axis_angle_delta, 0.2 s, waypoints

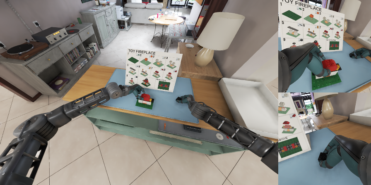R 703 -206 21, 38 56 -74, 82 -58 -1, 17, tips 15 23 124, 15 67 126, 6 43 74, -10 40 66. L 628 73 91, -3 -70 -72, -100 3 1, 25, tips 16 -18 124, 15 -74 125, 7 -43 73, -10 -41 65. Base. Camera 234 16 617, 61 13 -78, 21 -98 0

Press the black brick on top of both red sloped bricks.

right position: 0.0 0.0 0.1; gripper: 0.2; thumb: 0.1 1.1 -0.3; index: 0.2 -1.2 -0.4; middle: 0.0 0.0 -0.1; ring: 0.0 0.0 0.0
left position: 0.0 0.1 0.1; gripper: 2.6; thumb: -0.1 0.2 0.0; index: 0.0 -0.2 0.0; middle: 0.0 0.0 0.0; ring: 0.0 0.0 0.0
base: 0.0 0.0 0.0
